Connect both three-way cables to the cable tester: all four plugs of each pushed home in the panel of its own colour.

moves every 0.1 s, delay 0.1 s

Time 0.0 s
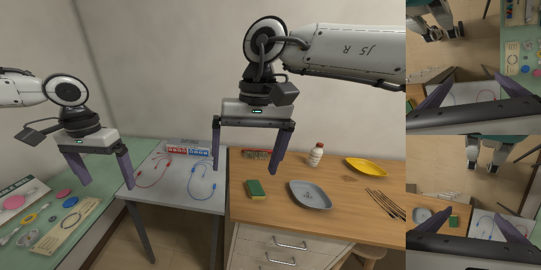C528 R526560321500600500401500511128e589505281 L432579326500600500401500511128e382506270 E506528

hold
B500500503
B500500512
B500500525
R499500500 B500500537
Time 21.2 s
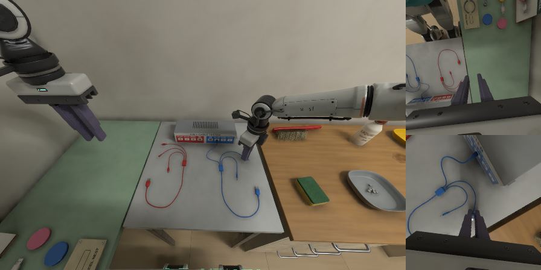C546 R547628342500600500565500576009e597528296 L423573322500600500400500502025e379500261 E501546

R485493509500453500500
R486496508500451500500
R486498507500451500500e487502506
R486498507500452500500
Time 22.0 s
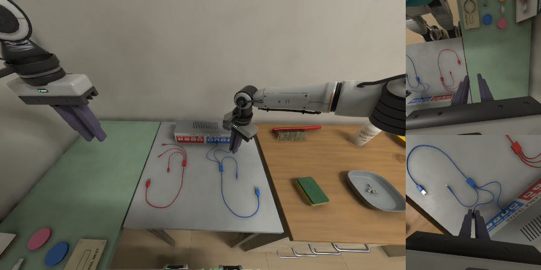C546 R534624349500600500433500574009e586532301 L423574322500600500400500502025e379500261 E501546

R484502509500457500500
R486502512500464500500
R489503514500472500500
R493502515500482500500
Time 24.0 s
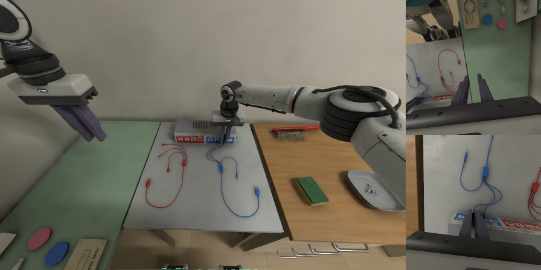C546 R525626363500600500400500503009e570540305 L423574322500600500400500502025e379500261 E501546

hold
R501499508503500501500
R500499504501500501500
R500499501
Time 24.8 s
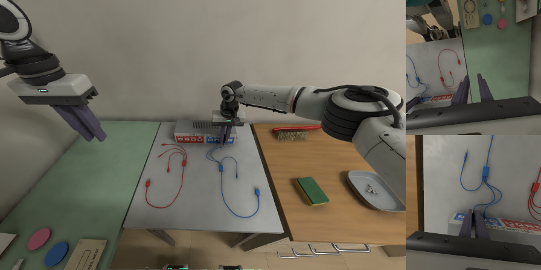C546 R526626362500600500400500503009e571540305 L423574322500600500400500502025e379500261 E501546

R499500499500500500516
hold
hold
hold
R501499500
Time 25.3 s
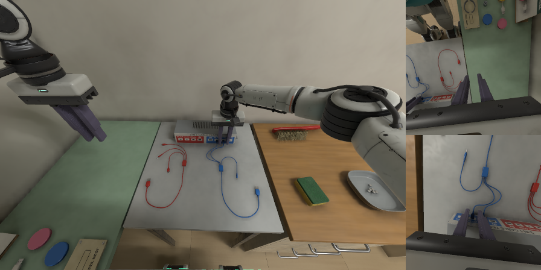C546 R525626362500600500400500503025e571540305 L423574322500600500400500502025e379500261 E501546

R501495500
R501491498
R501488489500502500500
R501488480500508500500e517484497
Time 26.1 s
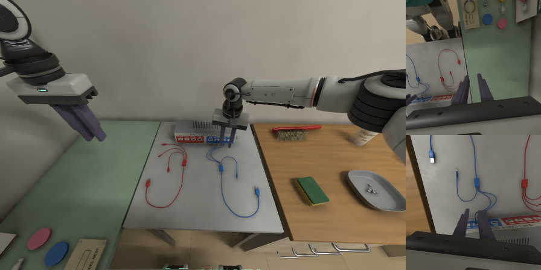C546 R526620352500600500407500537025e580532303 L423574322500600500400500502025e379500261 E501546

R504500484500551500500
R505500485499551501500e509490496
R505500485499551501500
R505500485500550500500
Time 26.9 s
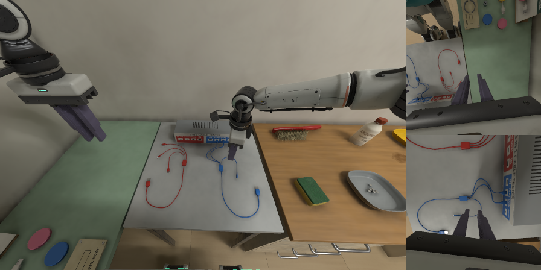C546 R531620338500600500533500594025e589524299 L423574322500600500400500502025e379500261 E501546

R506502485499551500500e504490496
R506502485499550500500e506491495
R506504485500547500500e506492495
R506505485500543500500e507493495
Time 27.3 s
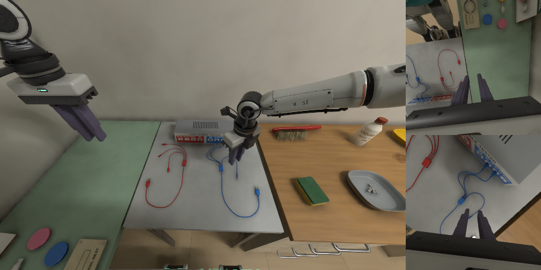C546 R533621332500600500590500544025e591520297 L423574322500600500400500502025e379500261 E501546

R506506486500536500500e506495496
R506508488500528500500e506503498
R504509492500517500500e507509499
R502508495499508500500e506511500
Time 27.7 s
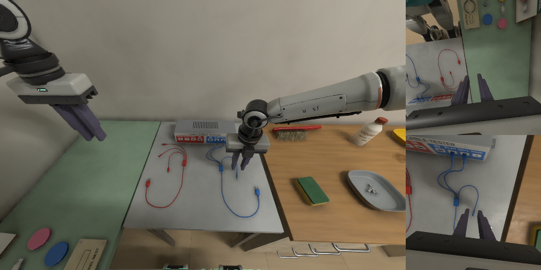C546 R536624326500600500600500491025e594519296 L424574322500600500400500502025e379500261 E501546

R500505498
R500502500500501500500
hold
hold
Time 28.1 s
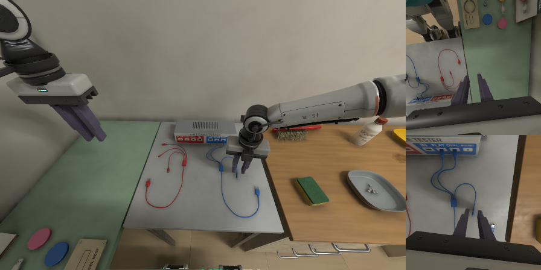C546 R536626324500600500599500483025e595522296 L423574322500600500400500502025e379500261 E501546

R500505499
R500511498
R500514498500499500500
R500514499
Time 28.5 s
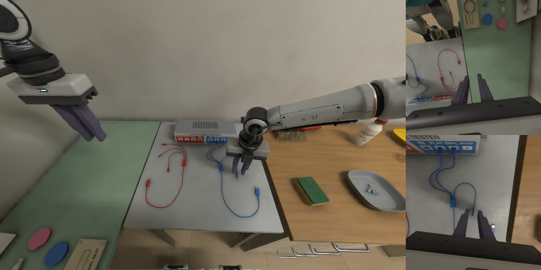C546 R536628324500600500599500483025e595523296 L423574322500600500400500502025e379500261 E501546

R500511500
R500507500
hold
hold
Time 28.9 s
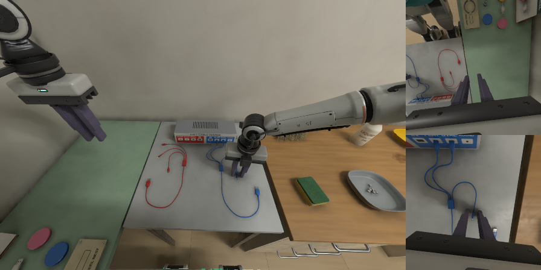C546 R536633324500600500599500484025e594526297 L423574322500600500400500502025e379500261 E501546

hold
R500500500500500500475
hold
hold
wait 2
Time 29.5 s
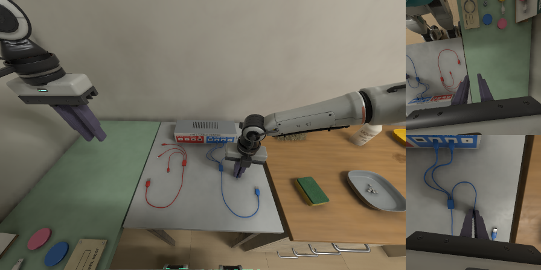C546 R536633324500600500599500484005e594526297 L423574322500600500400500502025e379500261 E501546

hold
R500498500
R500495500
R500491503500496500500
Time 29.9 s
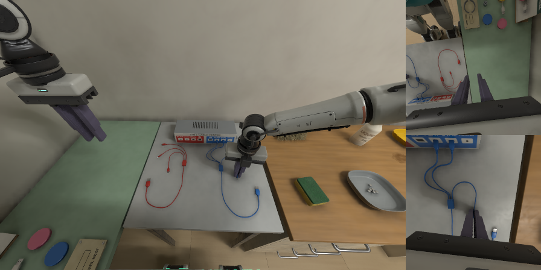C546 R536633324500600500599500484005e594526297 L423574322500600500400500502025e379500261 E501546

R499488507500488500500
R499488511500477500500
R499489514500464500500
R498492515500456500500
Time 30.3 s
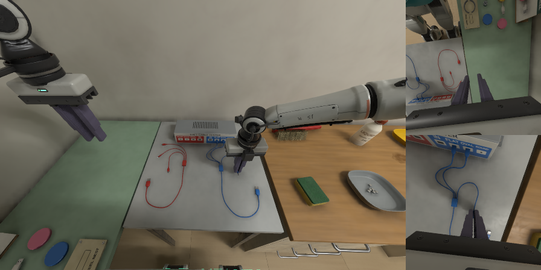C546 R536628327500600500599500510005e595524297 L423574322500600500400500502025e379500261 E501546

R498494515500452500500e497503502
R499496514500450500500e496501502
R499496514500450500500
R498497514501450500500
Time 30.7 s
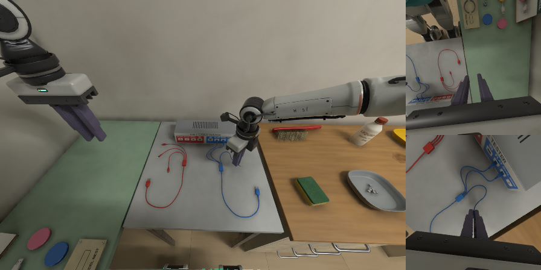C546 R535625334500600500567500574005e593525297 L423574322500600500400500502025e379500261 E501546

R498499513501449500500
R498499513500449500500
R499499513500450500500
R499500513500450500500
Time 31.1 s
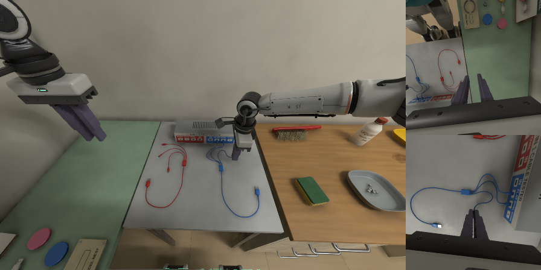C546 R535624340500600500497500600005e592528299 L423574322500600500400500502025e379500261 E501546

R498500513500450500500e492505504
R498500514500450500500e491503504
R498501515501450500500
R499502516501451500500
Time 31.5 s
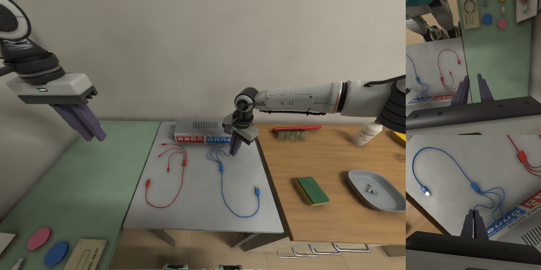C546 R534624346500600500429500570005e589531300 L423574322500600500400500502025e379500261 E501546

R499502516500454500500
R499502517500461500500
R499502519501471500500
R499502517501482499500
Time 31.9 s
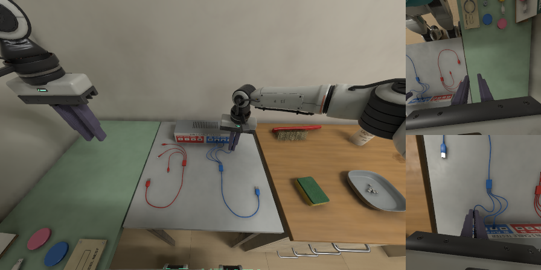C546 R533625352499600500402499519005e585535302 L423574322500600500400500502025e379500261 E501546

R499502513
R500501508
R500500503500500500500
R500500501
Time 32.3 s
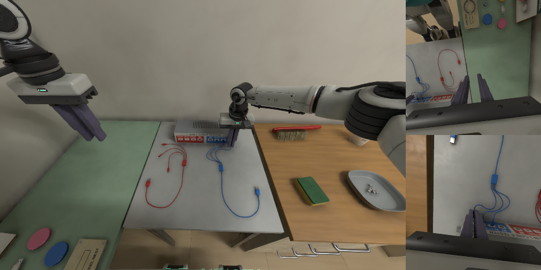C546 R533626358500600500400500504005e581537303 L423574322500600500400500502025e379500261 E501546

hold
hold
R501500501
R501500503
R501500505
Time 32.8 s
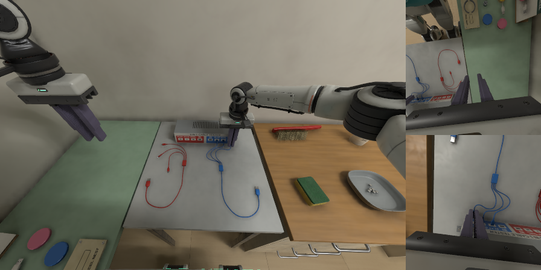C546 R533626359500600500400500503005e580537303 L423574322500600500400500502025e379500261 E501546

R501500505
R500500505501500500500
R500499507
R501498510502500500500
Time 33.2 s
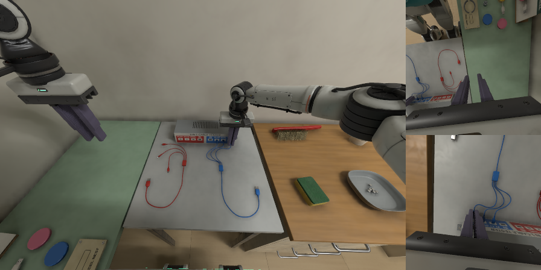C546 R534626360500600500400500503005e579538304 L423574322500600500400500502025e379500261 E501546

R501498513503500500500
R502498515504500500500
R502498516
hold
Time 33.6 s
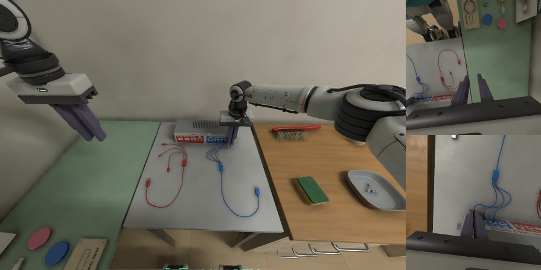C545 R533626362500600499400500503005e577539305 L423573322500600500400500502025e379500262 E501546

hold
R501499507
R501499503502500500500
R500499501500500500500
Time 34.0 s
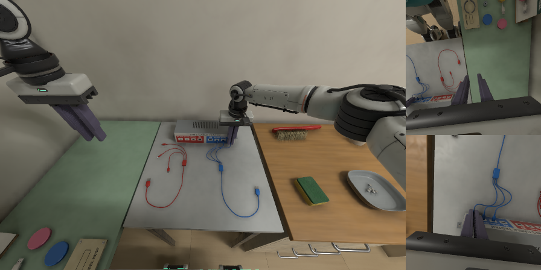C546 R534626362500600501400500503005e577539304 L423574322500600500400500502025e379500261 E501546

R500500499
R500500498
hold
hold
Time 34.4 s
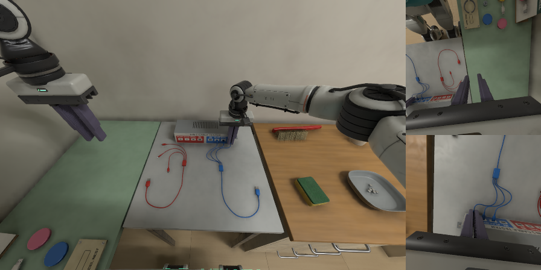C546 R534626362500600501400500503005e578538304 L423574322500600500400500502025e379500261 E501546

R500500498499500500520
hold
hold
hold
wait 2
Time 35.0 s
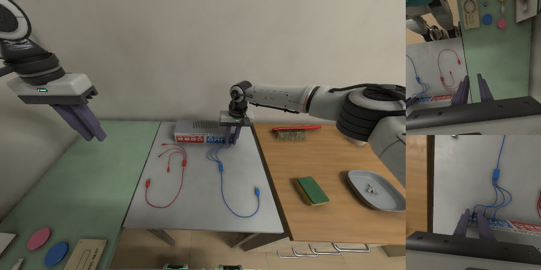C546 R534626362500600500400500503025e578539304 L423574322500600500400500502025e379500261 E501546

R500499500
R500495500
R500490499
R501488490
R502489478
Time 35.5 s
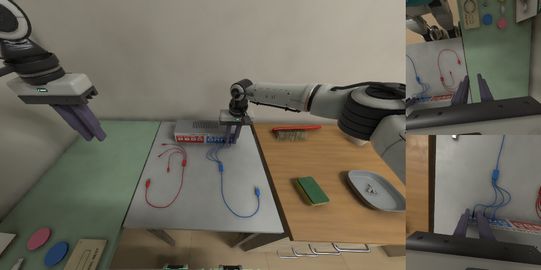C546 R534624361500600500400500503025e578537304 L423574322500600500400500502025e379500261 E501546

R507492463500501500500e530483490
R512494452500502500500
R516498446499503500500
R518500445499504501500
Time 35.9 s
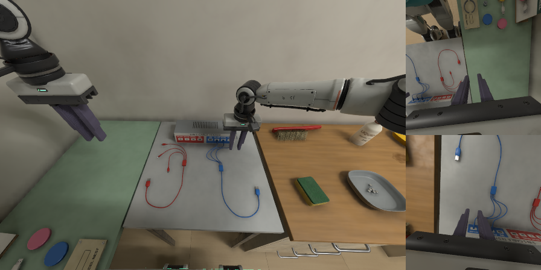C546 R537620346500600501400500504025e591530299 L423574322500600500400500502025e379500261 E501546

R520502445499504500500
R521503446499504500500e533493476
R521505450499504500500
R519506455498504500500
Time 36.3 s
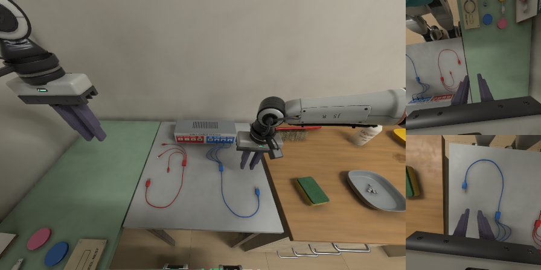C546 R545620322500600501401500510025e608527289 L423574322500600500400500502025e379500261 E501546

R515508464
R511509473499501500500
R507510484
R504508492
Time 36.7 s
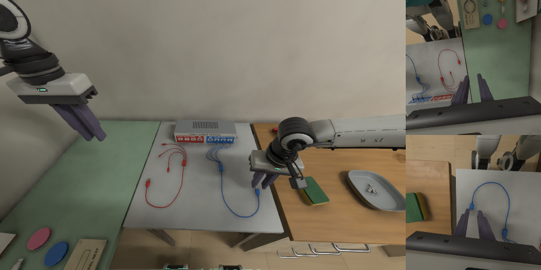C546 R551623306499600500401499514025e617529280 L423573322500600500400500502025e379500261 E501546

R502505497
hold
hold
hold
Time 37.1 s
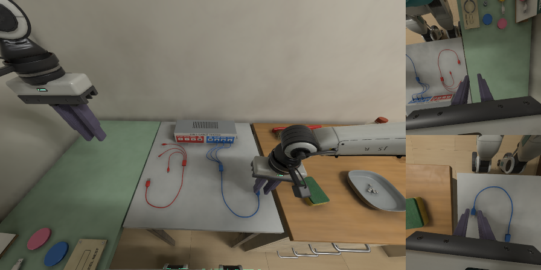C546 R553626304499600500401499514025e618530279 L423573322500600500400500502025e379500261 E501546

R499505500500499500505
R499511500
R500514500500499500500
R500514500500499500500
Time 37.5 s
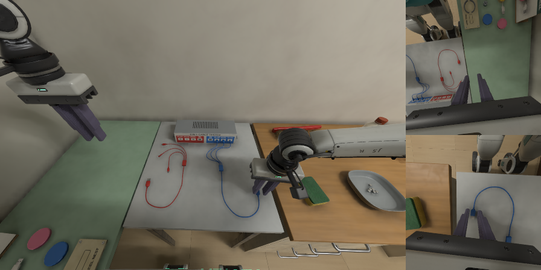C546 R552628304499600500401499513025e618531280 L423573322500600500400500502025e379500261 E501546

R500511500500499500500
R500507500
hold
hold
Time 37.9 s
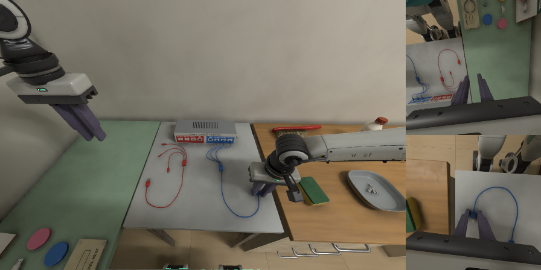C546 R552633304499600500401499512026e617533281 L423573322500600500400500502025e379500261 E501546

hold
hold
hold
R500500500500500500470
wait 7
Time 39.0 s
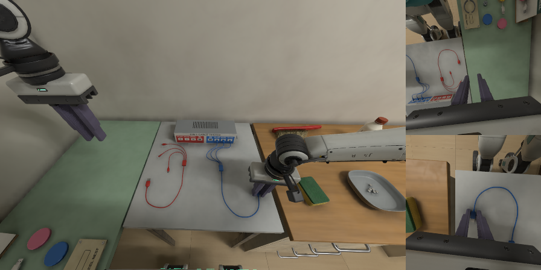C546 R552633304500600500401500512015e617533281 L423574322500600500400500502025e379500261 E501546

R500498500
R500494500
R496490504
R491488511
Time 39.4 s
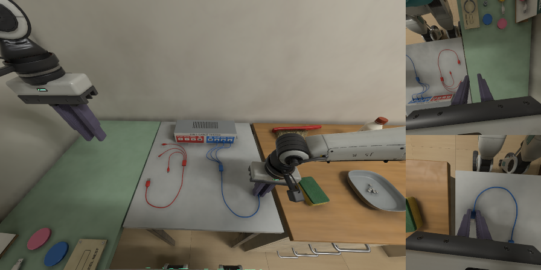C546 R552632304499600500401500512014e617533281 L423574322500600500400500502025e379500261 E501546

R484487520500499499500e483490516
R476485530e475490522
R469485538500498500500e468492525
R466487541500497501500
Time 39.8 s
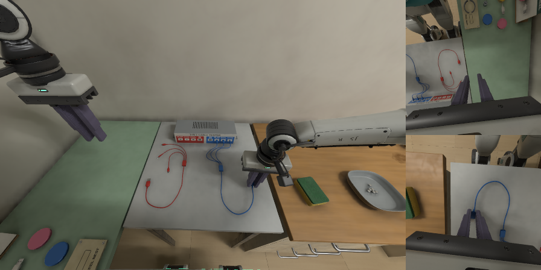C546 R547627311500600500401500511014e610530288 L423574322500600500400500502025e379500261 E501546

R465489543501497500500
R463491543501497500500
R462494542501497500500
R462496542501497501500
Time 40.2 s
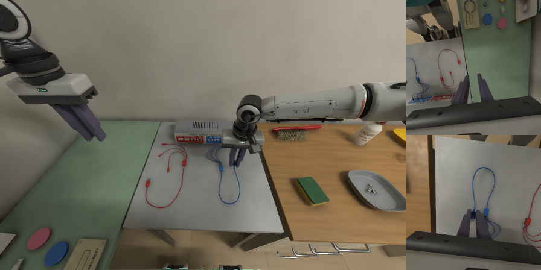C546 R530621331500600499400500507014e592529298 L423574322500600500400500502025e379500261 E501546

R465500541
R468504538501499500500
R475509532
R484513526
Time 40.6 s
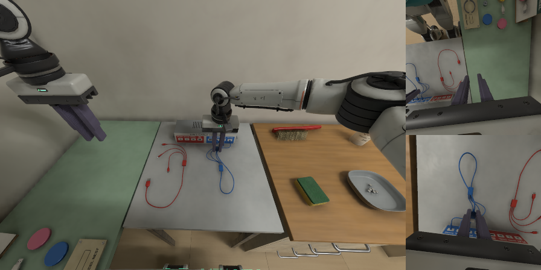C546 R516620347500600499400500504014e572534305 L423574322500600500400500502025e379500261 E501546

R493513519
R498510513
R501505508
R501502503
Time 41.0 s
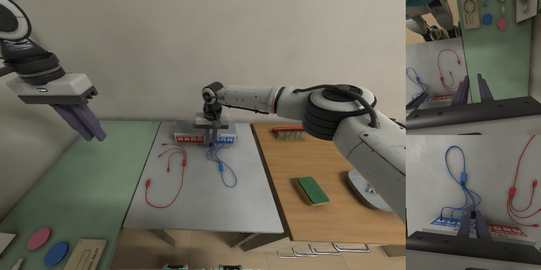C546 R509625357500600499400500503014e561540306 L423574322500600500400500502025e379500261 E501546

hold
hold
hold
hold
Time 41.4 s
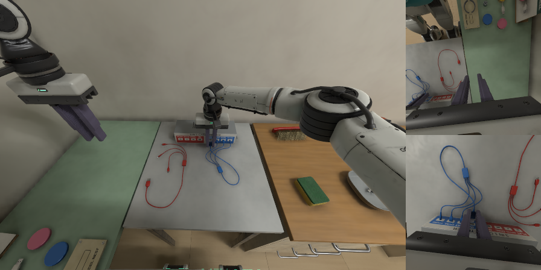C546 R509626358500600500400500503014e560540306 L423574322500600500400500502025e379500261 E501546

hold
R500500502
R500500505
R499500505
R500500505501500500500
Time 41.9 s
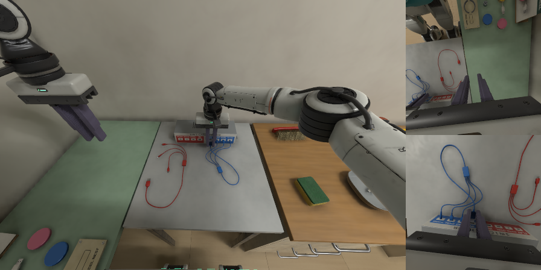C546 R510626359500600500400500503014e559541306 L423574322500600500400500502025e379500261 E501546

R500500506
R501499508502500500500
R501499511
R502498514503500500500
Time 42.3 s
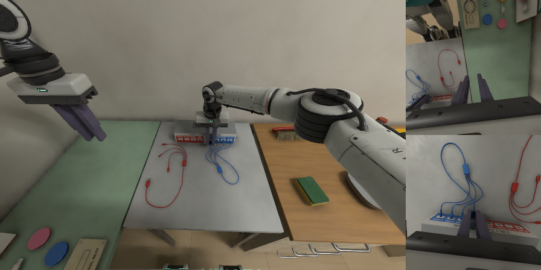C546 R509626361500600500400500503014e558541306 L423574322500600500400500502025e379500261 E501546

R502498515504500500500
R502498517
hold
R502498511
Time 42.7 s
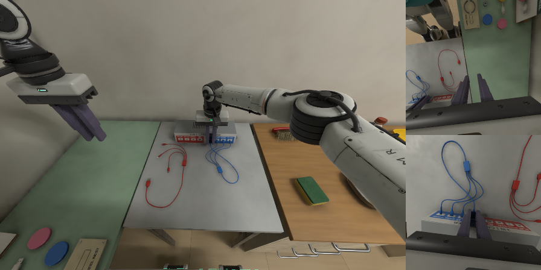C546 R509626363500600499400500503014e555542306 L423573322500600500400500502025e379500261 E501546

R501499508503500500500
R501499504502500500500
R500499501501500500500
R500500499
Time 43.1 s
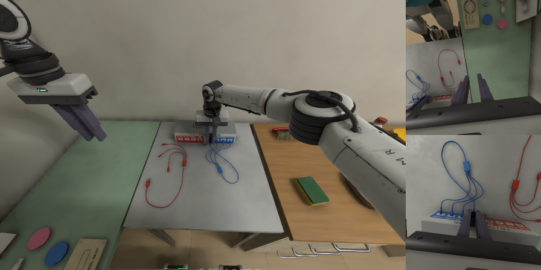C546 R510626363500600500400500503014e556542306 L423574322500600500400500502025e379500261 E501546

hold
hold
R500499499499500500511
hold
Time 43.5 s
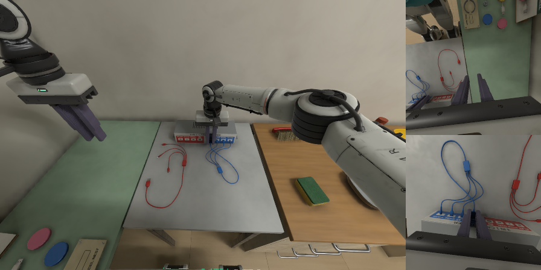C546 R510626362500600501400500503014e557542306 L423574322500600500400500502025e379500261 E501546

hold
hold
hold
R500496500
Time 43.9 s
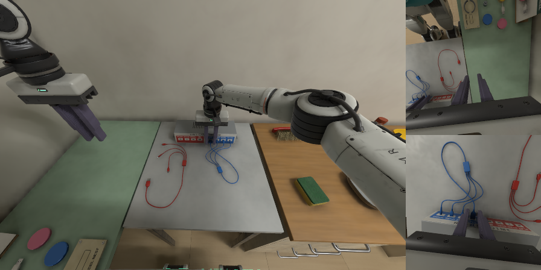C546 R509626362500600500400500503025e556542306 L423574322500600500400500502025e379500261 E501546

R500491499
R503487490
R509486481
R523486473500502500500e546478496
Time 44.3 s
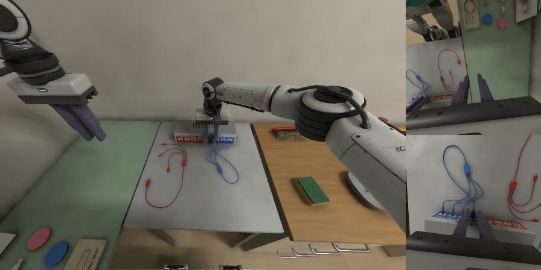C546 R510622360500600500400500503025e559539306 L424574322500600500400500502025e379500261 E501546

R536485468500505501500e556476492
R545483469499507501500
R550482473499508500500
R552481477499509500500
